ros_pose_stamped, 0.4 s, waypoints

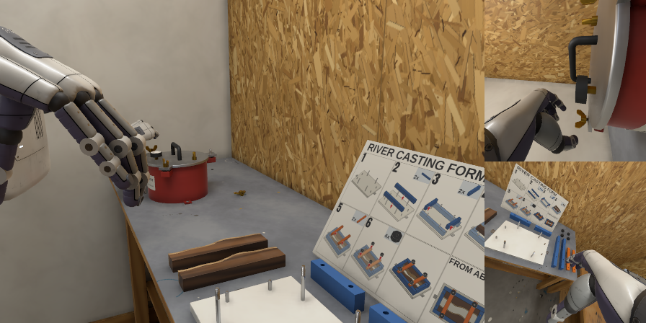R 344 -480 348, 0 0 -100, 100 0 0, 96, tips 15 -12 123, 21 106 124, 4 106 125, -13 107 122, -28 104 102. L 281 610 180, -4 90 -44, -83 -27 -49, 35, tips 15 -12 125, 15 -81 125, 6 -43 74, -10 -41 66, -21 -39 60. Camera 457 -822 450, 11 96 -24, 99 -12 -2
right_pose: {position: {x: 0.3436, y: -0.4804, z: 0.3475}, orientation: {x: -0.707, y: -0.707, z: 0.000, w: 0.000}}
right_gripper: {position: 0.0960}
right_thumb: {thumb_x: 0.0149, thumb_y: -0.0120, thumb_z: 0.1231}
right_index: {index_x: 0.0211, index_y: 0.1057, index_z: 0.1242}
right_middle: {middle_x: 0.0039, middle_y: 0.1063, middle_z: 0.1253}
right_ring: {ring_x: -0.0125, ring_y: 0.1067, ring_z: 0.1216}
right_little: {little_x: -0.0281, little_y: 0.1044, little_z: 0.1022}
left_pose: {position: {x: 0.2814, y: 0.6105, z: 0.1798}, orientation: {x: -0.754, y: 0.389, z: 0.262, w: 0.461}}
left_gripper: {position: 0.0348}
left_thumb: {thumb_x: 0.0147, thumb_y: -0.0124, thumb_z: 0.1246}
left_index: {index_x: 0.0148, index_y: -0.0812, index_z: 0.1251}
left_middle: {middle_x: 0.0064, middle_y: -0.0433, middle_z: 0.0742}
left_ring: {ring_x: -0.0096, ring_y: -0.0405, ring_z: 0.0658}
left_little: {little_x: -0.0214, little_y: -0.0395, little_z: 0.0596}

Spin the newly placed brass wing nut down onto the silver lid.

right_pose: {position: {x: 0.3437, y: -0.4803, z: 0.3475}, orientation: {x: -0.707, y: -0.707, z: 0.000, w: 0.000}}
left_pose: {position: {x: 0.2687, y: 0.6742, z: 0.1932}, orientation: {x: -0.865, y: 0.226, z: 0.241, w: 0.377}}
left_gripper: {position: 0.0343}
left_thumb: {thumb_x: 0.0147, thumb_y: -0.0124, thumb_z: 0.1247}
left_index: {index_x: 0.0148, index_y: -0.0816, index_z: 0.1259}
left_middle: {middle_x: 0.0064, middle_y: -0.0434, middle_z: 0.0743}
left_ring: {ring_x: -0.0096, ring_y: -0.0406, ring_z: 0.0651}
left_little: {little_x: -0.0213, little_y: -0.0395, little_z: 0.0597}
